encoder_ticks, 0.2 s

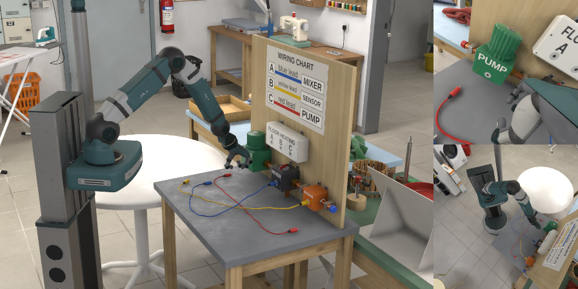R joints -43 47 103 -2 21, 464 418 911, -19 11 -97, 89 45 -12, 21, tips 17 21 106, 17 72 107, 6 44 75. Torso joints 730. Base. Camera 738 -1739 1857, -15 92 -36, 99 16 -1
1554,2586,3223,2025,2286,21,17,21,106,17,72,107,6,44,75,730,0,0,2048

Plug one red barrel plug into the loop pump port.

1513,2602,3205,1999,2111,21,17,21,106,17,72,107,6,44,74,730,0,0,2048
